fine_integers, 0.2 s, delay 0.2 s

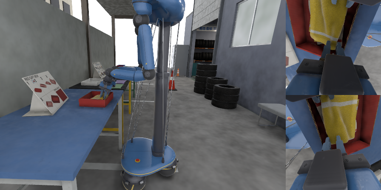R 379 -15 878, 34 10 -94, 94 -8 33, 22. L 388 103 877, 32 -17 -93, -94 8 -33, 22. Base. Camera 88 1355 1232, -3 -97 -26, -100 2 3
37892,-1481,87796,21454,20123,4774,2165,38849,10293,87664,-19808,22133,-5180,2153,0,0,0

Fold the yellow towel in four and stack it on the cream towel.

37769,-1458,89385,22010,20531,4051,2165,38696,10231,89269,-20333,22591,-4353,2152,-3,12,-1
